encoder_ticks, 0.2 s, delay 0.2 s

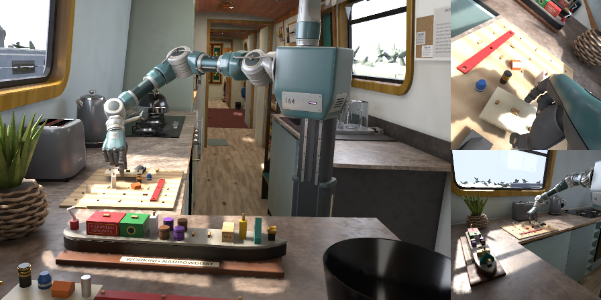R joints 33 94 -69 80 150 -50 -86, 368 -508 39, -7 11 -99, 75 66 2, 36, tips 15 12 124, 15 81 126, 6 44 65, -10 41 58, -22 41 52. Torso joints 808. Base. Camera 1282 545 419, -80 -56 -21, -57 82 4
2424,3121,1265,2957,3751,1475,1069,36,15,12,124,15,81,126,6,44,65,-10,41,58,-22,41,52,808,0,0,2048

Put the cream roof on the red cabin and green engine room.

2454,3130,1373,3062,3600,1476,1296,21,16,20,123,15,74,125,6,44,64,-10,41,59,-21,41,52,808,0,0,2048
